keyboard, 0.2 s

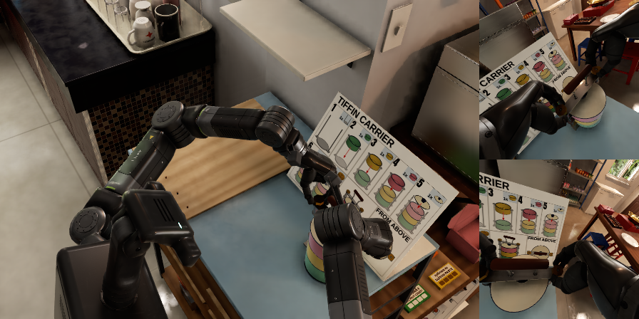R 279 889 593, -5 96 29, 99 0 15, 18, tips 14 30 124, 24 62 125, 6 64 125, -10 40 59, -21 40 53. L 197 890 714, 3 96 -29, -99 -1 -15, 19, tips 15 -30 124, 24 -64 125, 6 -64 125, -9 -40 59, -21 -40 53. Base. Camera 1088, 1 73 69, 100 -1 0

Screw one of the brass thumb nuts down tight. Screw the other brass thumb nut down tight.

R> f1 w2 e22 x15 index 0 -1 0 ring 0 1 -1 little 0 1 -1 L> d1 w1 e22 x15 ring 0 -1 -1
